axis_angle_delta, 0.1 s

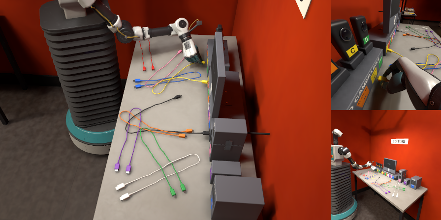R 578 -380 36, 52 -21 -83, -37 -93 1, 4, tips 16 32 124, 16 58 126, 7 45 64, -10 42 56, -22 42 51. Base. Camera 16 -1612 1089, 19 65 -73, 96 -28 0

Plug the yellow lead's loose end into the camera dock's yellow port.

position: 0.3 -0.2 0.1; rotation: -0.01 -0.08 -1.00 2.5; gripper: 0.0; thumb: 0.2 0.9 -0.3; index: 0.1 -1.0 -0.3; middle: 0.0 0.0 -0.1; ring: 0.0 0.0 0.0; little: 0.0 0.0 0.0
base: 0.0 0.0 0.0
